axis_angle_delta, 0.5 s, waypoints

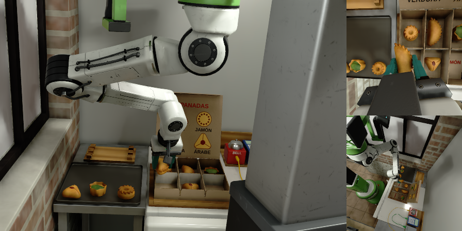R 613 -11 110, 44 -4 -90, -9 -100 0, 43. Base. Camera -514 373 696, 89 -32 -33, -32 -95 7

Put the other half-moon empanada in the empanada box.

position: -2.5 -1.4 -2.4; rotation: 0.01 0.02 -1.00 10.8; gripper: 4.1
base: 0.0 0.0 0.0
